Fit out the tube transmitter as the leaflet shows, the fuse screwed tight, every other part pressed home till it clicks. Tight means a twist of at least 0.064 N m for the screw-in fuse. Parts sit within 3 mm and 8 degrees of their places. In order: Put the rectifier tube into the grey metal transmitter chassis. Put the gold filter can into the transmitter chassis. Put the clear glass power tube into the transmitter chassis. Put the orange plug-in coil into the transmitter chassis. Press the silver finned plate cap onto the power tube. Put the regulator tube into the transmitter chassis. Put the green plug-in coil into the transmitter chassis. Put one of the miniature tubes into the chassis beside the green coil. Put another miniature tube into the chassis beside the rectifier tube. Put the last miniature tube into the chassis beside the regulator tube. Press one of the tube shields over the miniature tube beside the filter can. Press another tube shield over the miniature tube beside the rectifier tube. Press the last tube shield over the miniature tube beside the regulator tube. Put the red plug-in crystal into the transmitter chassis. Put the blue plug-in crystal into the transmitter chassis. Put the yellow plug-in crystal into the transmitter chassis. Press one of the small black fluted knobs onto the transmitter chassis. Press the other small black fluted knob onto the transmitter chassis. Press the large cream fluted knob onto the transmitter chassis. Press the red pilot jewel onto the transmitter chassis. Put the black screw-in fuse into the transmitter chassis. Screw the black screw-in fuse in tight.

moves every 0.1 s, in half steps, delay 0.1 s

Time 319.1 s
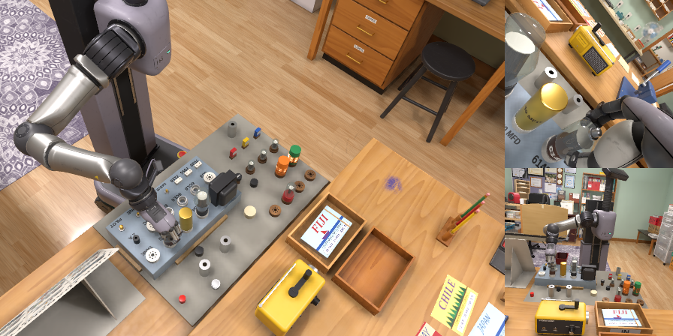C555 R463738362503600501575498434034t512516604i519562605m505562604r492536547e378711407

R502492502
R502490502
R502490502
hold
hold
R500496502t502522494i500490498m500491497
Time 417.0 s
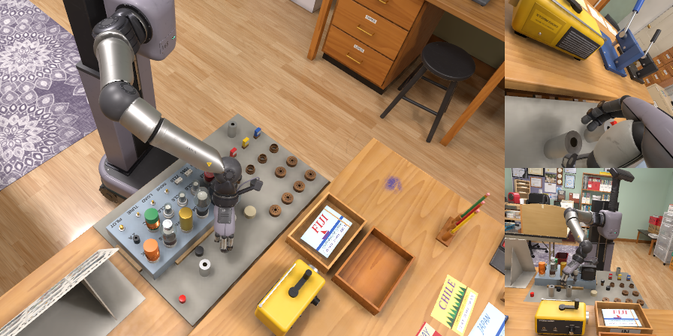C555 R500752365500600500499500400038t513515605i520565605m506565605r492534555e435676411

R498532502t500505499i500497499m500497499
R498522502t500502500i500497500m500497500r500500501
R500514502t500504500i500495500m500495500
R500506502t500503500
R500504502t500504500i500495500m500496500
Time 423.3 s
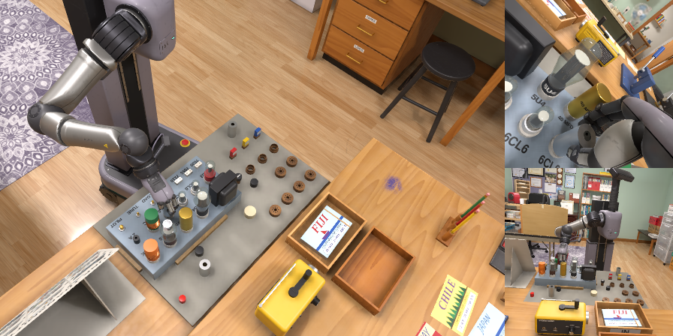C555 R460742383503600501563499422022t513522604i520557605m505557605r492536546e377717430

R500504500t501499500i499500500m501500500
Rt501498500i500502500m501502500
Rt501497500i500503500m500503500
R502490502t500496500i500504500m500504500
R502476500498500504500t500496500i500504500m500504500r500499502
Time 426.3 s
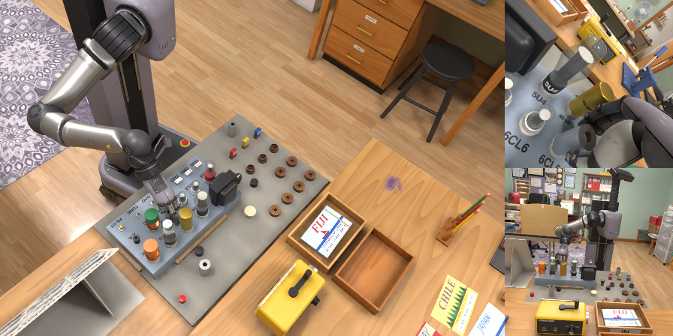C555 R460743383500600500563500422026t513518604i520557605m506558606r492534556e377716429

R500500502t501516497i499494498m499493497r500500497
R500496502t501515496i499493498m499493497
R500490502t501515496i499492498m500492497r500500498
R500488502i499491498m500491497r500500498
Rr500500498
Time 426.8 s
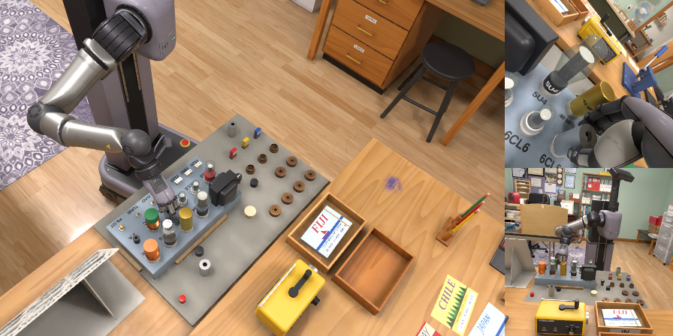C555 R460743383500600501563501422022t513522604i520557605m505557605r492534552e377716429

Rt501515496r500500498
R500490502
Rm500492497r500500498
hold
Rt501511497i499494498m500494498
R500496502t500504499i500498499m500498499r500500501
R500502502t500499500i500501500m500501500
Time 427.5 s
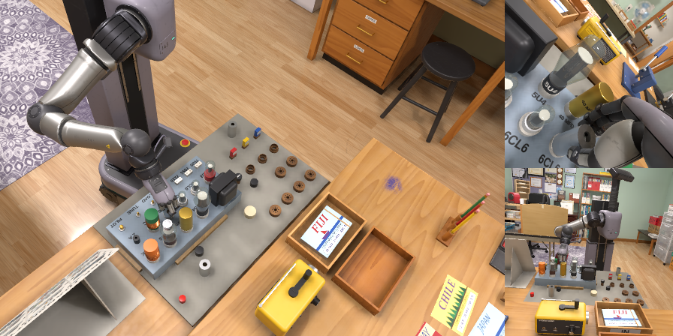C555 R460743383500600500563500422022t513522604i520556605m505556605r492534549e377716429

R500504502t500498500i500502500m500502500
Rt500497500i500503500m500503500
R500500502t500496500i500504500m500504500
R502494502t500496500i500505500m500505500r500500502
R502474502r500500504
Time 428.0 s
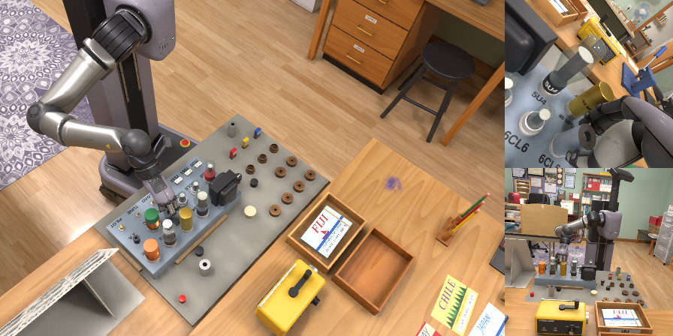C555 R460743383500600500563500422031t513517604i520561605m505561605r492534550e377716429

R502452502t500497500i500504500m500504500r500500504
R504432498500502500500t500496500i500504500m500504500r500500503e513484481
R510420492500506500500e521476471
R525426471500512500500r500500501
R544440448500518500500
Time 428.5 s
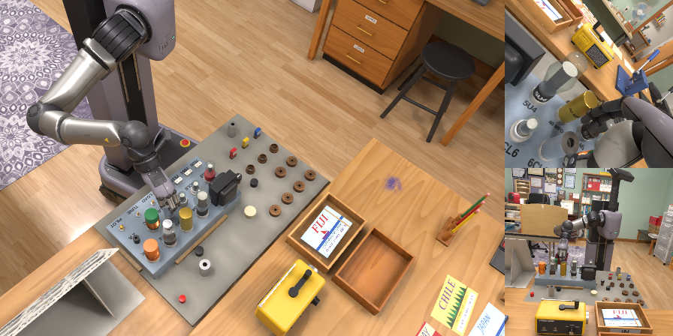C555 R460733382500600500562500422041t513513604i520566605m505566605r492534555e379714426

R565462423500524500500
R578482404500532500500
R583502394498538500500
R581520390498540500500
R574540401498538500500
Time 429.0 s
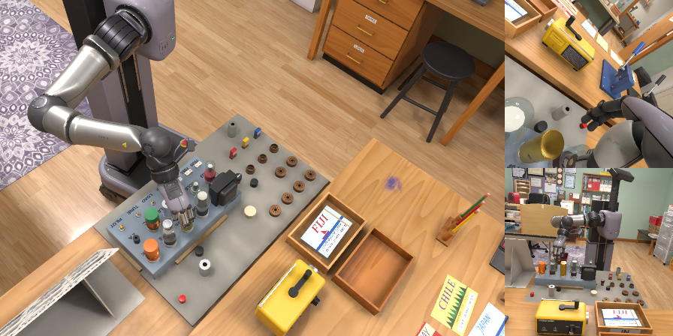C555 R473726367500600501547501412042t513512604i520567605m505567605r492534555e392691413

R566560415498536500500
R553582436498532498500
R540598454498528498500
R525594473498522498500
R511580487498516498500
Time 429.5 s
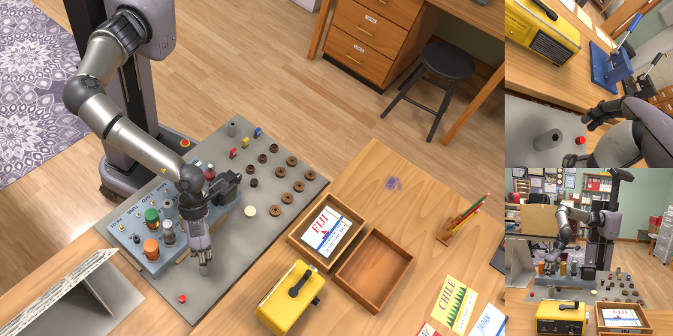C555 R486739349499600501523501403042t513512604i520567605m505567605r492534555e419672410

R504550498
hold
R500508502498502500500
hold
hold
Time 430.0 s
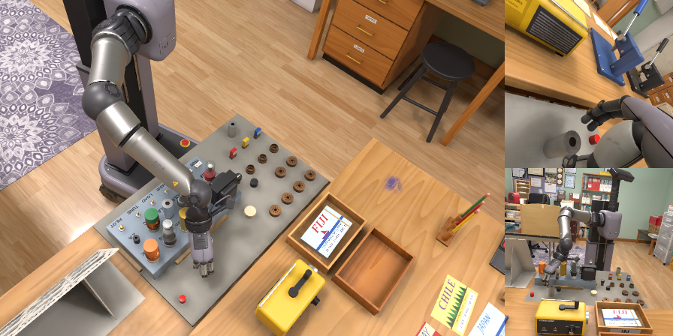C555 R488750348500600500516500401042t513512604i520567605m505567605r492534555e426675410

R498498502
R498506502t500501500i500499500m500499500
R496520502e498514498
R496530500t500502500
R498532500t500507500i499497500m500497499r500500499
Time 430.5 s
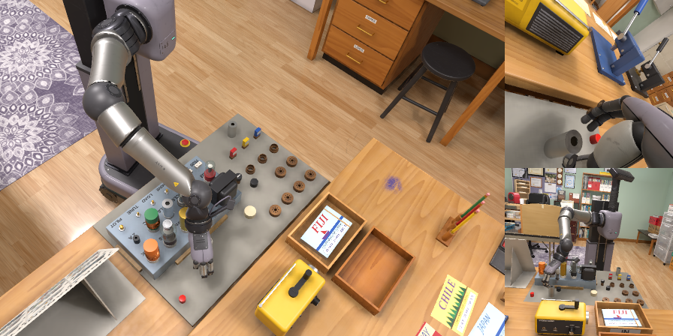C555 R488751348500600500516500401041t513513604i520566605m505566605r492534555e426675410

R498526502t500505500i500495500m500495500r500500501
R500518502t500504500i500495500m500495500r500500501
R500510502t500503500i500495500m500495500
R500504502t500503500i500495500m500495500
Rt500503500i500495500m500495500
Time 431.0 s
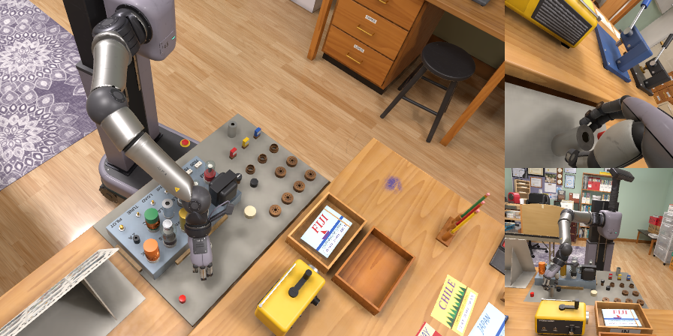C555 R487757347500600500516500401028t513519604i520560605m505560605r492534556e428678409

R500500502t500503500i500495500m500495500
Rt500499500i500499500m500499500
Rt500504499i500499499m500499499r500500499
R498496502t501509498i499497499m500497498r500500497
R498488502t501512497i499495498m500495498
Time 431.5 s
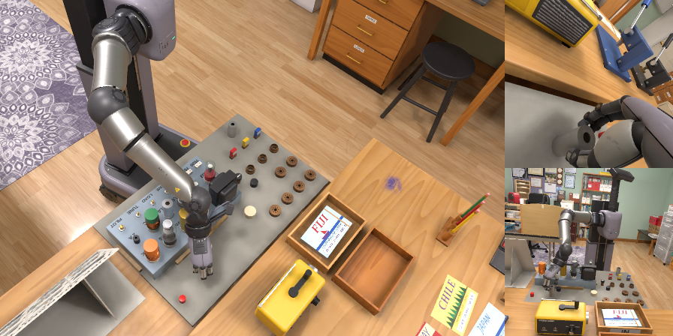C555 R487757347500600500516500401024t513520604i520557605m505557605r492534555e428678409

R498476502t501511498i499495499
R500462502r500500498
R500454502r500500498
R500456502r500500498
R500466502t500510498r500500498
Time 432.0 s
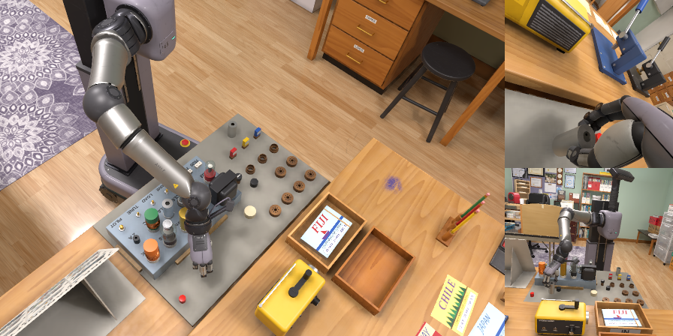C555 R487751347500600500516500401023t513521604i520557605m505556605r492534552e426676409

hold
Rr500500498
hold
Rr500501498
hold
R500494502
R500474504
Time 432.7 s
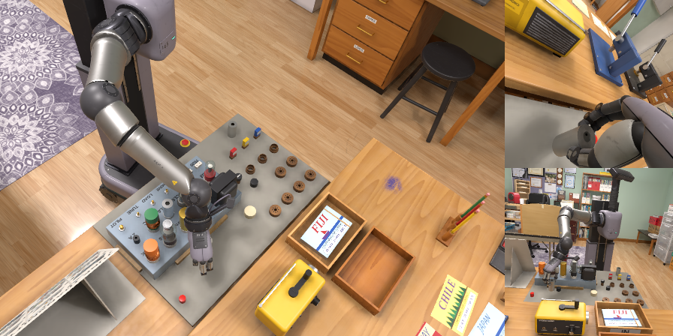C555 R487748347500600500516500401023t513521604i520557605m505556605r492535548e425674410

R498448506r500501499
R496412510
R491384518e454472504
R486366535
R478366551502500500500
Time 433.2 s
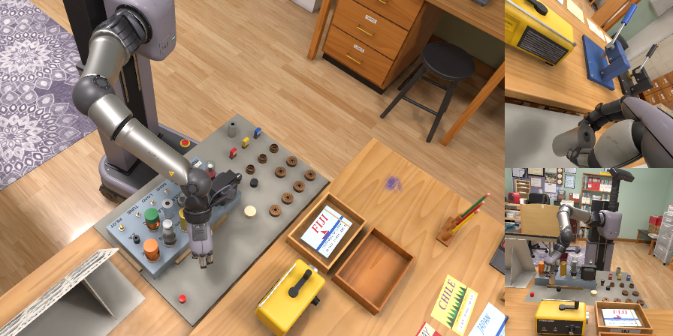C555 R487733349500600500516500401023t513521604i520557605m505557605r492536547e418669410

R471378573
R462398594
R455428614e412550504
R450456628e416582502
R446484633500500500500e428602501
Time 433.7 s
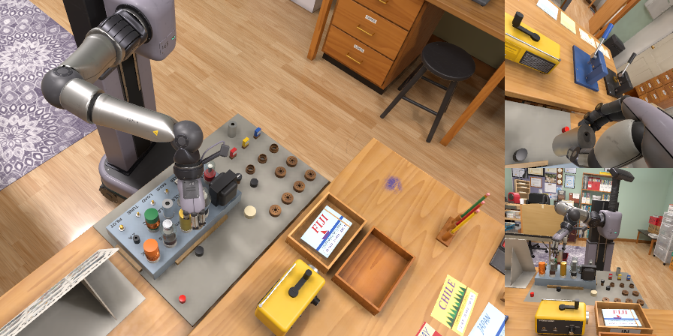C555 R481712364501600500516500401023t513521604i520557605m505557605r492536547e404670412

R446510631
R451542614
R460566592502502500500
R475580561
R488580537
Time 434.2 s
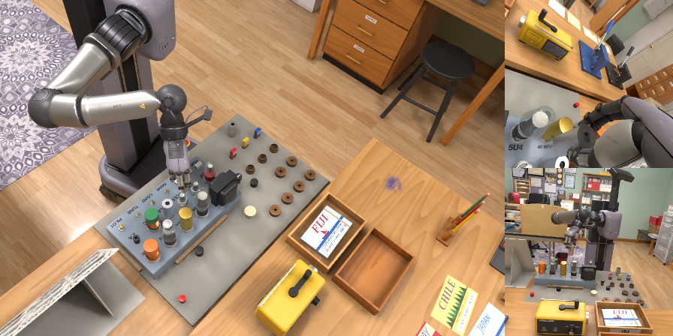C555 R470716389501600500516500401023t513521604i520557605m505557605r492536547e392689413

R495562518
R498540508
R500520504
hold
hold
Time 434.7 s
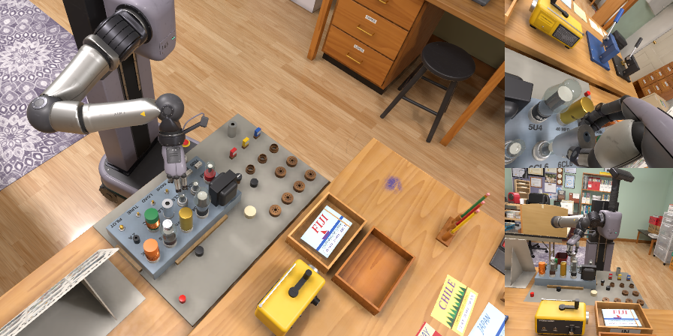C555 R468728393501600501515501401023t513521604i520557605m505557605r492536547e389695415

hold
R502500500
R502504500
R502516500
R500528502
R500538502
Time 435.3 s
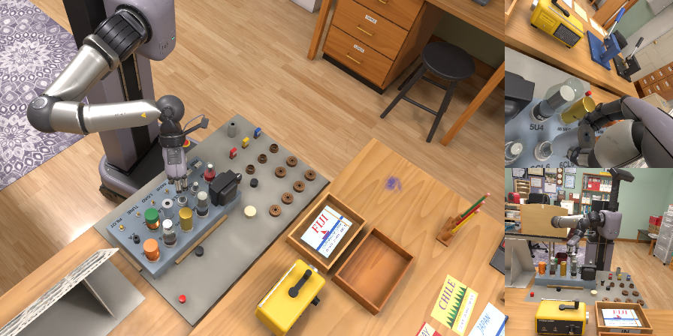C555 R469729393501600501515501401023t513521604i520557605m505557605r492536547e389695415

R500542502
R500542502
R500536502
R500528502
R502518502
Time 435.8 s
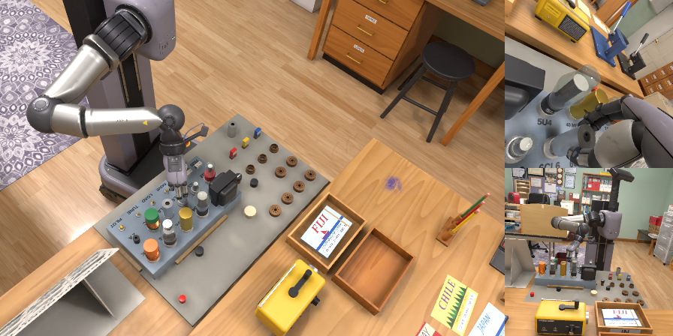C555 R468738393501600501515501401023t513521604i520557605m505557605r492536547e388696416

R502514502
R502512502
R500510502
hold
hold
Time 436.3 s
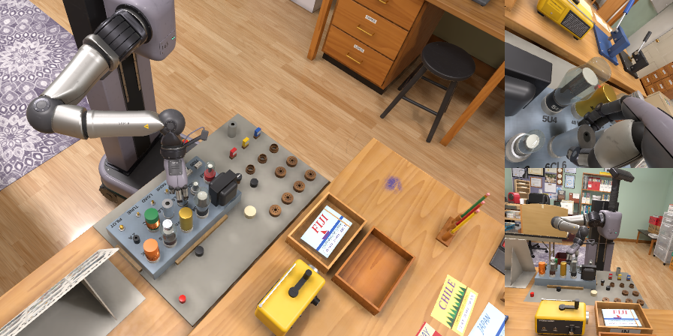C555 R469741393501600501515501401023t513521604i520557605m505557605r492536547e388696416

hold
R502500502t501512497i500494499m500495499
R502502500t501511497
R502504500t500504499i500498499m500498499
R500504502t500499500i499501500m500501500
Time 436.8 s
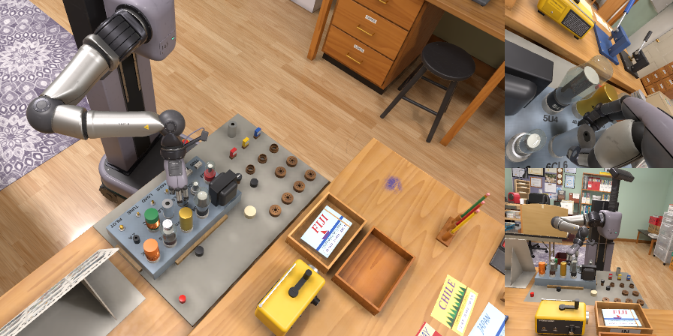C555 R469742393501600501515501401023t513521604i521557605m506557605r492536547e388696416

Rt500498500i499503500m500502500
R500496502t500497500i499504500m500503500
R500482502498500502500t500496500i500504500m500504500
R502470502t500496500i500504500m500504500r500499504
R502464506m500503500
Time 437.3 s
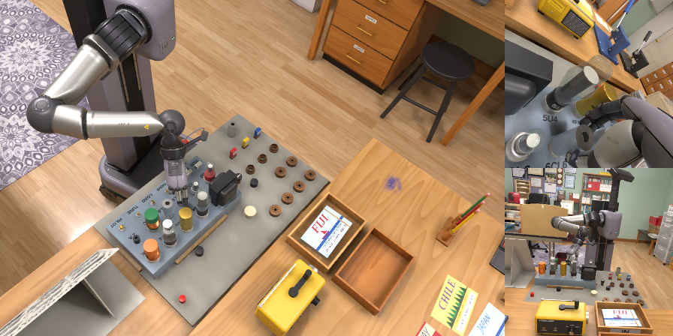C555 R468741393501600501515500401031t513517604i520561605m506561605r492536547e388696416

R501470512m500502500r500499505
R497480526r500499504
R494492538r500499504
R496504534
R497514522
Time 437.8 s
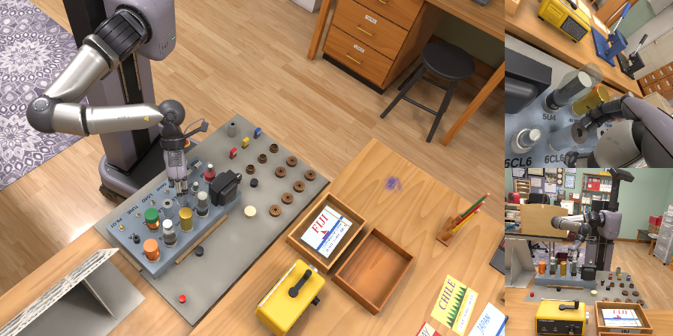C555 R468737398500600500515500401035t513515604i520563605m506563605r492534555e388696416

R498522510
R500526504
R500526502
hold
R500506502
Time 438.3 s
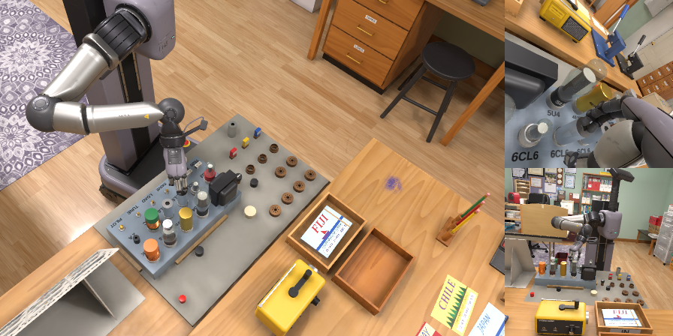C555 R468738399502600498515498401035t513515604i519563605m505563604r492534555e388696416

R500492500i501501501m500501501
R503488482
R506490464
R506498464
R505512478i500498500
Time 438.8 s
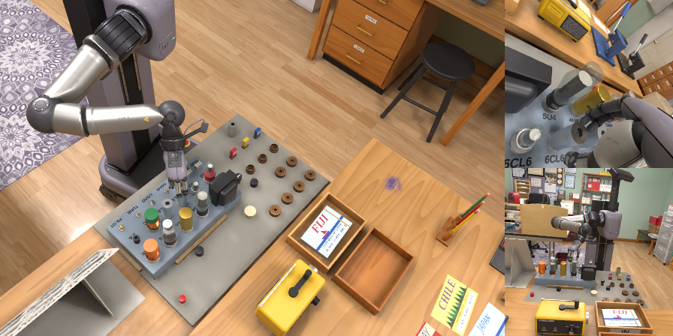C555 R468737395500600500515500401037t513515604i520564606m505564605r492534555e388696416

R504526490t500505499i499496499m500497499
R502534498t500503500i499495500m500497500
R502528500t500504500i500494500m500495500
R500518502t500503500m500496500
R500508502t500503500i500494499m500495500
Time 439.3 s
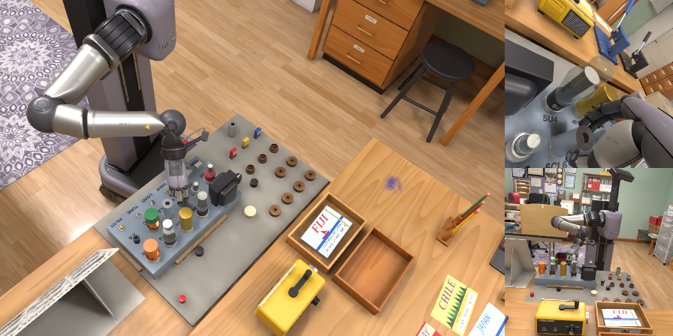C555 R469743393500600500515500401027t513519604i520558606m505560605r492534555e388695415

R500504502t500503500m500495500
Rt500498500i500499500m500495500
R500502502t500502500i499498500m500499500
Rt501510498i499495499m500497498r500500498
Rt501516496i499491498m500494497
R500494502t501516496i499491497m499493497r500500497
R500488502t501510498i499492498m499494498
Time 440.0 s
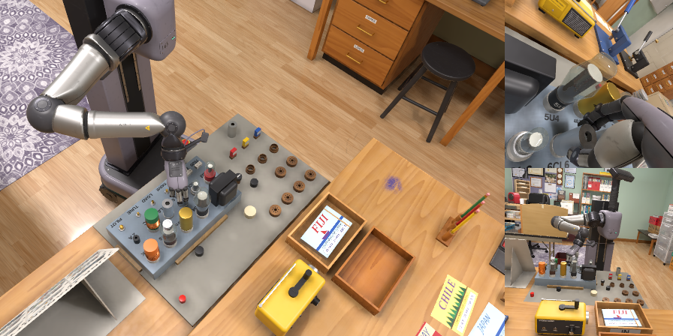C555 R468743393500600500515500401022t513521604i520556605m505556605r492534553e388695415

Rr500500498
Rt501512497i499492498m500494498r500500498
Rt501515496i499491497m500493498r500500498
Rt501516495i498490497r500500498
Rr500500498
Rr500501498
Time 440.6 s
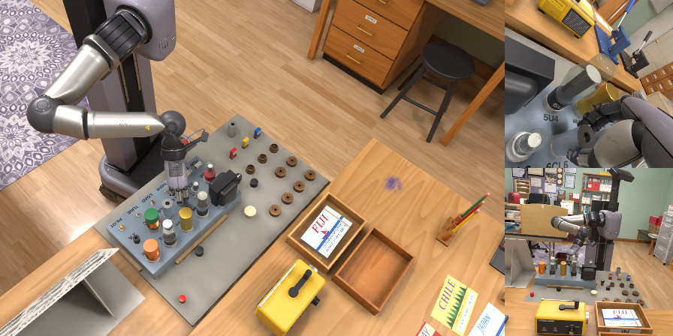C555 R468743393500600500515500401022t512521604i520556605m505556605r492534550e388696415

R500494502t501508499i499495499m500496499r500500499
R500498502t500499500i501500500m500499500r500500501
R500500502t500498500i501501500m500501500
R500502502t500498500i500503500m500503500
Rt500497500i500504500m500504500
R500498502t500495500i500506500m500506500r500500502
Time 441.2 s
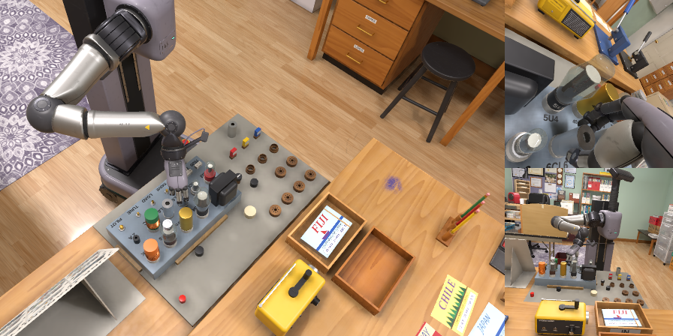C555 R468743393500600500515500401028t512518604i521559606m505559606r492534549e388695415

R500484502t500497500i500505500r500500504
R500464502i499503500r500500504
R500448502r500500504
R502440502
R502448502
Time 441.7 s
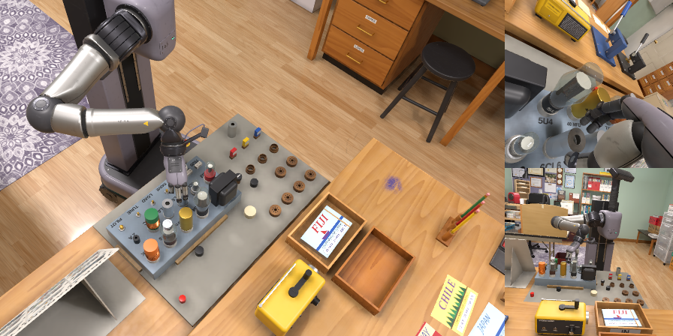C555 R468737393500600500515500401036t512515604i520564606m505564606r492534554e388696415

hold
hold
hold
R500498502
hold
B499499500
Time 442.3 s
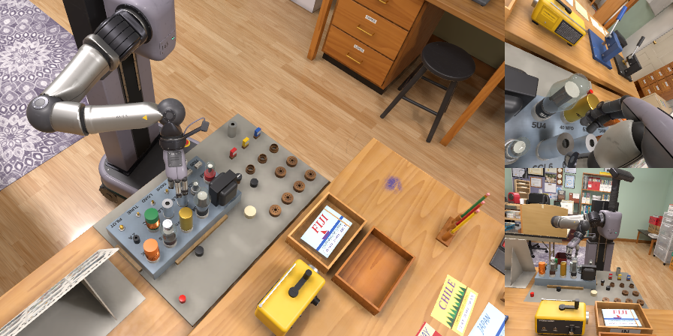C555 R468732393500600500515500401036t512515604i520564606m505564606r492534555e389695415

B493495500
B483487500
B471478500
B461471500
B455468500
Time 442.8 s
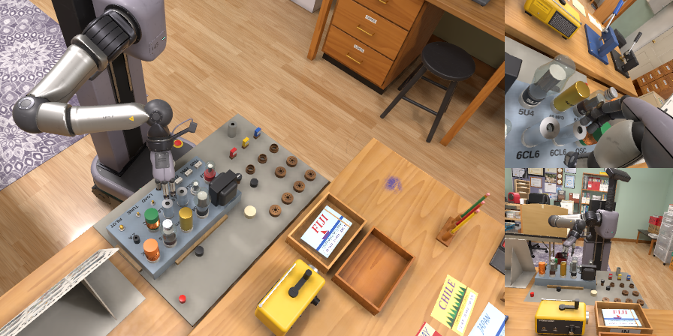C555 R458732391500600500515500401036t512515604i520564606m505564606r492534555e380695414

B454467501
B458469501
B465474500
B475481500
B487490500
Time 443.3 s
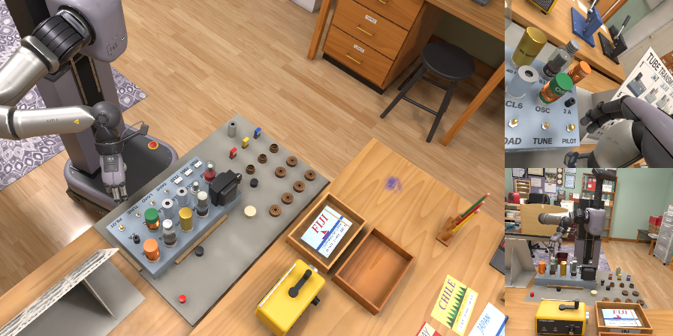C555 R430732386501600500515500401036t512515604i520564606m505564606r492534555e352695409

hold
hold
hold
hold
hold
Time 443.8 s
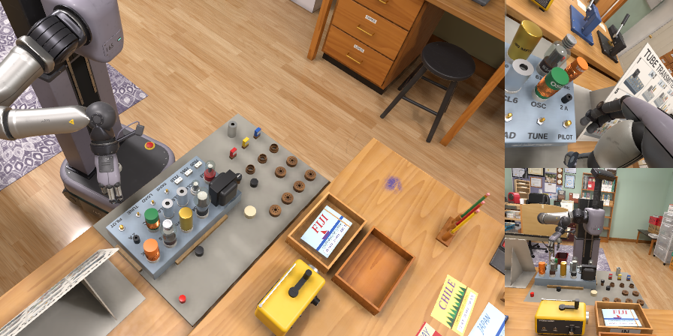C555 R429732386500600500515500401036t512515604i520564606m505564606r492534555e349695408

hold
R502498502
hold
hold
R517498519t500496500i500504500m501504500
R536500540
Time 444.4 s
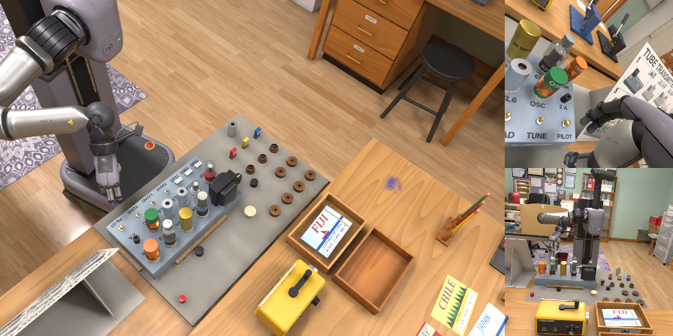C555 R428732386500600500515500401036t512515604i520564606m505564606r492534555e348695408

R563500569
R580500591
R595500606
R599502614e656380501
R603504618e667406519
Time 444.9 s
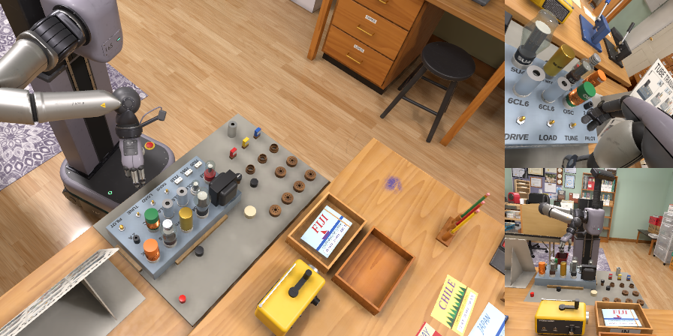C555 R445732404500600500515500401043t512511604i520567606m506568606r492534555e372669403

R603506620e668432533
R603506620e664452547
R603508620e657472557
R603510620e647486568
R603512620e638498576
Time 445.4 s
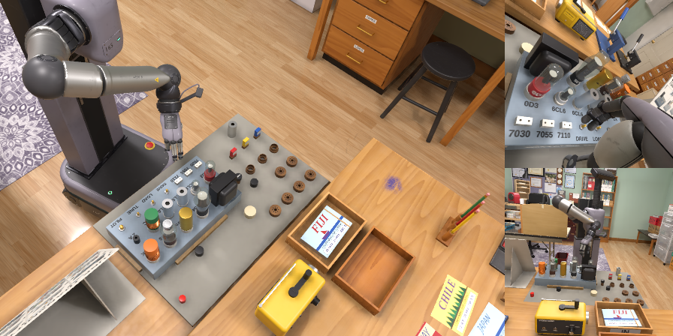C555 R465733426500600500515500401044t512511604i520567606m506568606r492534555e400660410

R601514620e628510582
R601516618e620522589
R599522618e610530595
R599528616e603538604
R595540612e591548606
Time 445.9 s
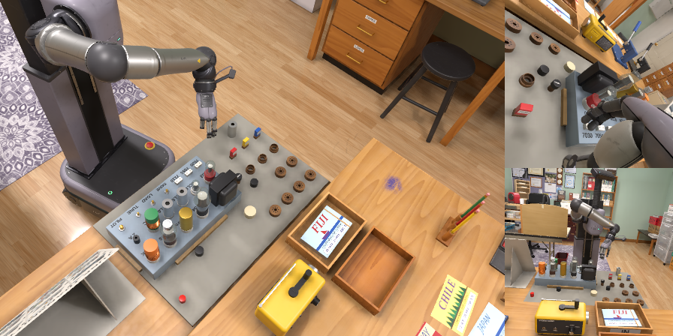C555 R486737450500600500515500401044t512511604i520567606m506568606r492534555e427662428

R587550602e579558605
R565558577e558560584
R542556550e537552556
R521538523
R508520510
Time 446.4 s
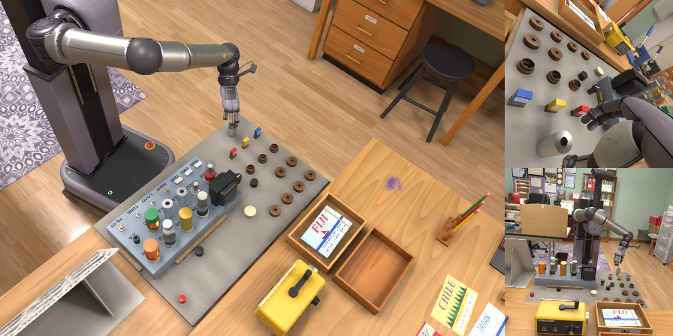C555 R501748468499600500515500401044t512511604i520567606m506568606r492534555e443673447

hold
R500500500
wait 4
R498498500
hold
hold
R498498500
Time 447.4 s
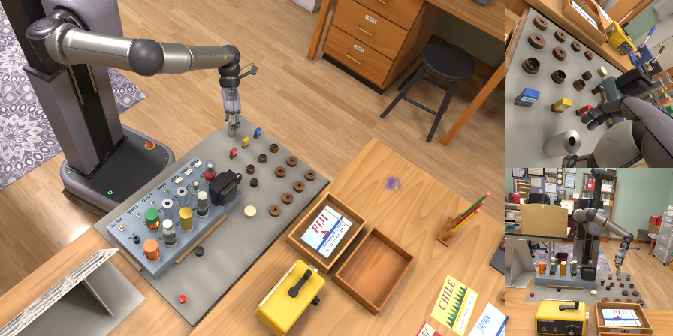C555 R502750468500600500516500401044t512511604i520567606m506568606r492534555e444675449

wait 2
R498516500t501502500i500498500m500498500
R498530500t501504500i500496500m500496500
R498538500t501505500i500498500m500498500
R500534502t500503500i500497500m500496500
R500524500t500504500i500494500m500494500
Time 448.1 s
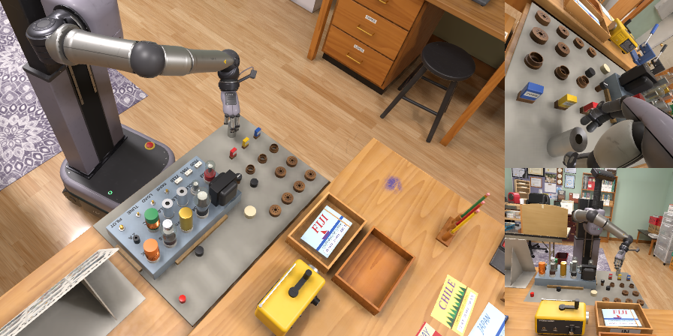C555 R502754468500600500515500401037t513515604i520565606m506565606r492534555e444677449

R500514500t500504500
R498508502t500504500i500494500m500494500
Rt500504500i500494500m500494500
Rt500504500i500494500m500494500
Rt500501499i500498499m500499499
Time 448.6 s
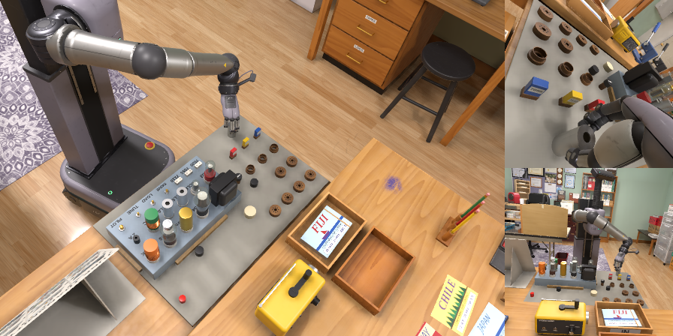C555 R502757468500600500515500401025t513519605i520557606m506556606r492534555e445679450

R500500500t500506499i500497499m499498499
R500498500t501511498i499496499m499496498r500500497
R500492500t501512497i499495498m500495498
R500484500m500495498
R498470502t501512497i499493498m500493498r500500498
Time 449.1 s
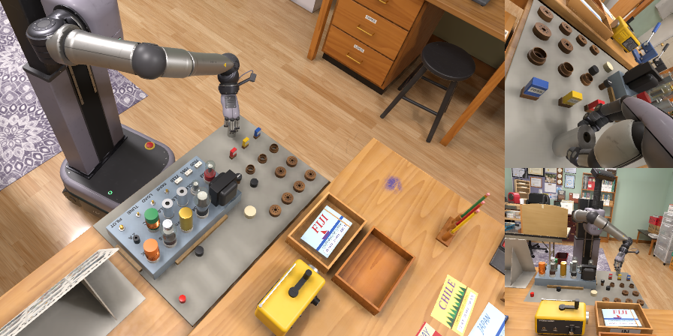C555 R502757467500600500515500401023t513521604i520556605m505556605r492534553e445679450

R498458502r500500498e496482492
R498456502m500494498r500500498
R498460500
Rr500500498
R500486500
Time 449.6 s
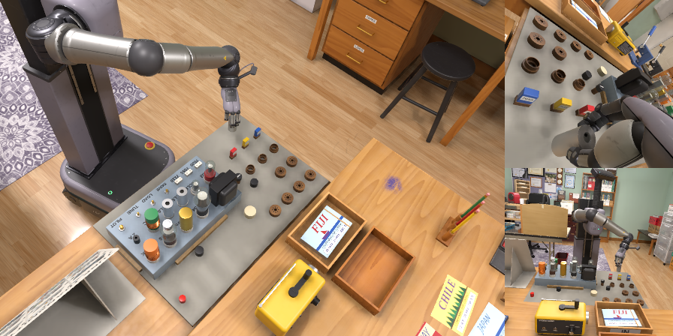C555 R502749468500600500516500401022t513520604i520556605m505555605r492534550e443675448

hold
Rr500501498
hold
hold
R498474500
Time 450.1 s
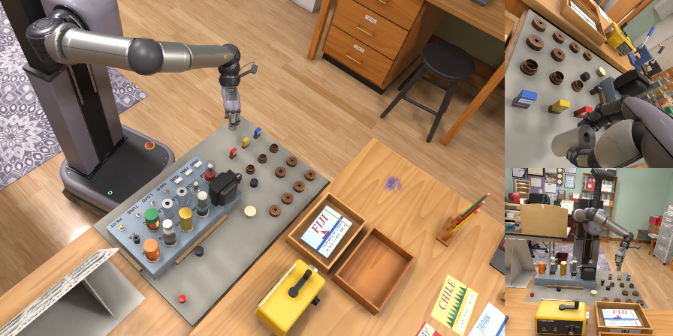C555 R502748467500600500515500401022t513520604i520556605m505555605r492535547e443674448

R496444496498500500500r500501499
R491408478e477448475
R482386459500502502500e464438460
R471382429500504502500e447434438
R462394404500506502500e435440427
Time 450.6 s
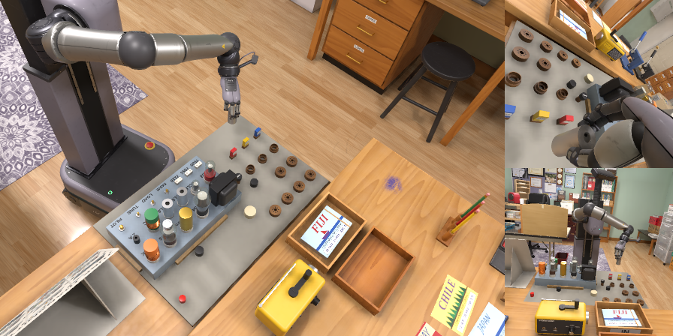C555 R500733463500600500515500401022t513520604i520555605m505555605r492536546e440667445

R453416382e424452415
R448438366498506500500e416466412
R444460358e412478414
R441476354498506502500e410490418
R441486352500506502500e411500424
